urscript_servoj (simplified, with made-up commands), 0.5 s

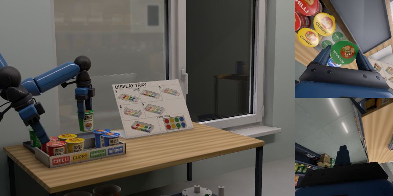R joints 15 -26 142 6 -91 -13, 347 -261 1023, 43 0 -90, 0 100 -1, 0. L joints 3 20 93 -6 -111 -35, 553 261 1001, 3 10 -99, 49 87 11, 78. Torso joints 794. Base. Camera 290 -1612 1357, 28 95 -16, 96 -29 -2
right: servoj([0.2559, -0.4541, 2.4858, 0.1058, -1.5931, -0.2303])
right: rq_move(255)
left: servoj([0.0488, 0.3537, 1.6271, -0.1091, -1.9418, -0.6031])
left: rq_move(44)
set_torso([0.794])
set_base([0.000, 0.000, 0.0000])

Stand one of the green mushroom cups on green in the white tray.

right: servoj([0.2589, -0.4547, 2.4860, 0.1086, -1.5927, -0.2324])
left: servoj([0.0203, 0.3244, 1.6695, -0.1082, -1.9542, -0.4911])
left: rq_move(50)
set_base([0.000, 0.000, -0.0001])
